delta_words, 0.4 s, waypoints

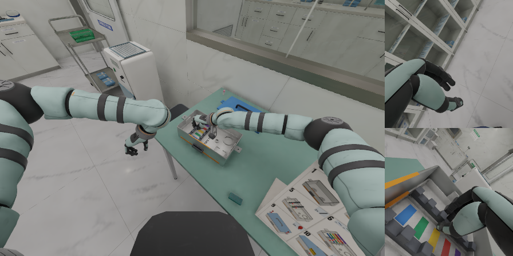R 22 529 428, -18 97 16, -77 -24 59, 9, tips 13 28 105, 17 49 106, 4 49 106. L -204 448 247, 0 100 0, 94 0 34, 24, tips 12 -21 105, 18 -57 105, 4 -57 105. Base. Head 0 44. Camera 582, 0 78 62, 100 0 0

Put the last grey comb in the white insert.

R left 3 down 2 away 2 tipnear 8 tipright 10 close 9t501503500i501498499m500498499 L right 0 tipaway 0 close 1t500500500i500500500m500500500 B500500500
